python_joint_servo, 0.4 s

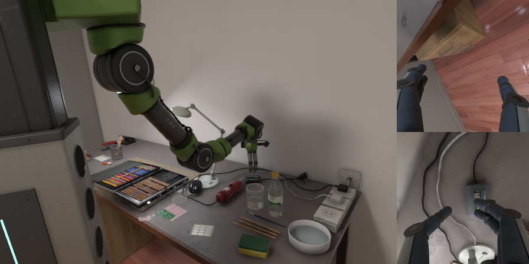R joints 59 29 71 28 -71 134, 436 -719 733, 0 0 -100, -96 27 1, 40, tips 0 -29 145, 12 28 147, -12 28 146. L joints 5 30 63 -1 -104 -6, 689 273 690, 48 0 -88, -88 0 -48, 126, tips 0 75 145, 12 -74 147, -12 -74 147. Torso joints 504. Camera -607 -263 1252, 94 -19 -28, -22 -97 -9
right.servo_j([1.031, 0.501, 1.245, 0.484, -1.240, 2.345])
right.gripper.move(0.040)
right.move_thumb(0.000, -0.029, 0.145)
right.move_index(0.012, 0.028, 0.147)
right.move_middle(-0.012, 0.028, 0.146)
left.servo_j([0.094, 0.525, 1.099, -0.019, -1.821, -0.097])
left.gripper.move(0.126)
left.move_thumb(0.000, 0.075, 0.145)
left.move_index(0.012, -0.074, 0.147)
left.move_middle(-0.012, -0.074, 0.147)
torso.move(0.504)

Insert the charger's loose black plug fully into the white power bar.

right.servo_j([1.045, 0.496, 1.340, 0.286, -1.191, 2.369])
right.gripper.move(0.045)
right.move_thumb(0.000, -0.032, 0.145)
right.move_index(0.012, 0.031, 0.146)
right.move_middle(-0.012, 0.031, 0.146)
left.servo_j([0.094, 0.526, 1.098, -0.019, -1.820, -0.096])
